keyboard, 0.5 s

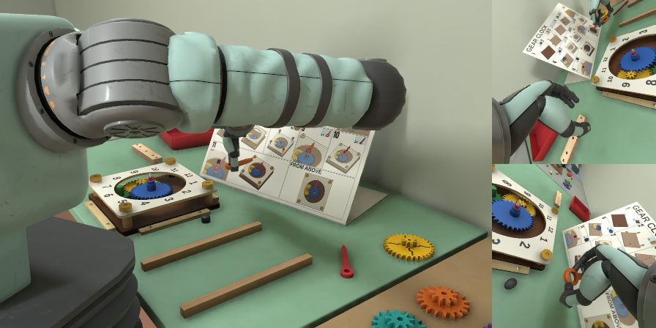R -35 359 923, 1 100 0, -7 0 100, 15, tips 12 18 91, 15 53 92, 5 38 54. L -323 309 1160, 1 100 0, -99 1 -11, 40, tips 13 -13 104, 20 -66 105, 5 -65 105. Base. Camera 461, -1 36 93, 100 2 0

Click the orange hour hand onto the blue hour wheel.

R> a116 f11 w38 q5 x15 L> a1 x1
